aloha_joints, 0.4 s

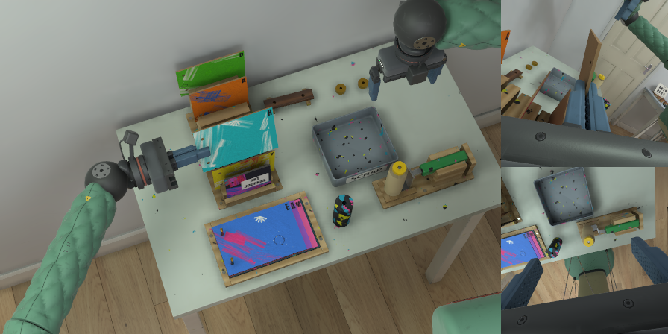R joints 101 40 -78 117 -74 103 -101, 634 -92 362, 0 0 -100, 0 -100 0, 110. L joints 81 75 -94 109 1 54 -85, 685 306 225, 4 -100 -1, -95 -4 32, 2. Torso joints 613. Base. Camera -30 371 1708, 40 -9 -91, -30 -95 -4
[1.416, 1.310, -1.638, 1.895, 0.019, 0.942, -1.484, 0.02, 1.762, 0.702, -1.364, 2.036, -1.292, 1.794, -1.761, 1.00, 0.613, 0.000, 0.000, 0.000]

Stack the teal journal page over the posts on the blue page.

[1.408, 1.362, -1.689, 1.961, 0.000, 0.914, -1.246, 0.00, 1.762, 0.701, -1.364, 2.036, -1.292, 1.794, -1.761, 1.00, 0.613, 0.000, 0.000, 0.000]
